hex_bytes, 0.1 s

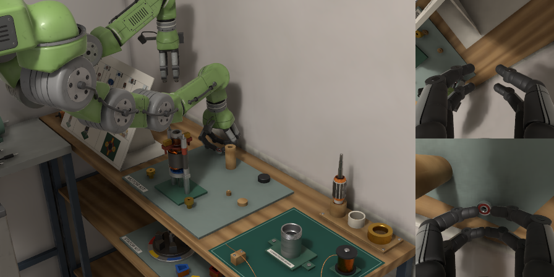R 2 901 1667, 6 99 13, -92 1 39, 15, tips 18 -15 131, 18 16 131, -18 6 131, -18 -7 130. L -148 695 1783, 1 100 0, -1 0 100, 33, tips 18 25 146, 18 -24 146, -18 -25 147, -18 24 147. Base. Camera 927, -2 46 89, 100 5 0

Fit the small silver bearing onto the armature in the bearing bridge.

8658747EE7F27F87CFFFF800800800800800800800800800800800800800800800800800800BD4800800800800800800800800800800800800800800800
